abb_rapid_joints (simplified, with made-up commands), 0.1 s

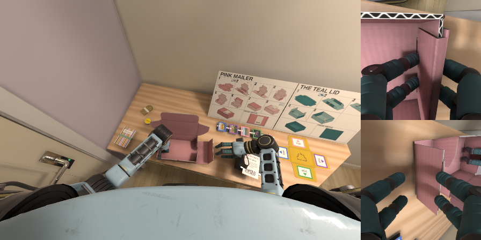R joints -15 6 18 95 54 -92 -104, 321 -215 84, 8 71 -70, 7 70 71, 38, tips 18 -28 131, 19 27 131, -19 27 131, -19 -27 131. L joints 6 9 -41 82 2 -87 -56, 359 114 22, 2 18 -98, 9 98 18, 3, tips 19 12 129, 19 -8 128, -19 -8 128, -19 12 129. Torso joints 872. Base. Head 0 60. Camera 116 -3 775, 50 0 -87, 0 -100 0
T_ROB_R: MoveAbsJ [-15.5,6.1,18.1,94.6,54.5,-92.2,-104.0], v10, fine, tool0;
T_ROB_R: g_MoveTo 38.5;
T_ROB_R: Set_thumb [18.4,-27.6,131.0];
T_ROB_R: Set_index [18.6,27.0,131.5];
T_ROB_R: Set_middle [-18.6,27.3,130.9];
T_ROB_R: Set_ring [-18.6,-27.4,131.1];
T_ROB_L: MoveAbsJ [6.2,8.6,-40.7,82.4,2.1,-87.2,-55.7], v10, fine, tool0;
T_ROB_L: g_MoveTo 3.5;
T_ROB_L: Set_thumb [18.8,12.1,129.0];
T_ROB_L: Set_index [18.6,-7.6,127.5];
T_ROB_L: Set_middle [-18.6,-8.0,127.6];
T_ROB_L: Set_ring [-18.6,11.8,128.6];
Set_torso [871.6];
Set_base [0.0,0.0,0.0];
Set_head [0.0,59.9];

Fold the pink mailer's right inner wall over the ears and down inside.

T_ROB_R: MoveAbsJ [-11.7,5.8,17.7,81.4,57.5,-88.1,-111.9], v600, fine, tool0;
T_ROB_R: Set_thumb [19.2,-27.1,130.8];
T_ROB_R: Set_middle [-18.6,27.6,130.8];
T_ROB_R: Set_ring [-18.6,-27.3,131.1];
T_ROB_L: MoveAbsJ [6.2,8.5,-40.8,80.6,2.3,-85.8,-55.8], v80, fine, tool0;
T_ROB_L: g_MoveTo 0.0;
T_ROB_L: Set_thumb [18.8,3.1,125.3];
T_ROB_L: Set_index [18.6,6.0,121.7];
T_ROB_L: Set_middle [-18.6,6.0,121.7];
T_ROB_L: Set_ring [-18.6,-3.7,121.5];
Set_torso [870.8];
Set_base [0.0,-0.1,0.0];
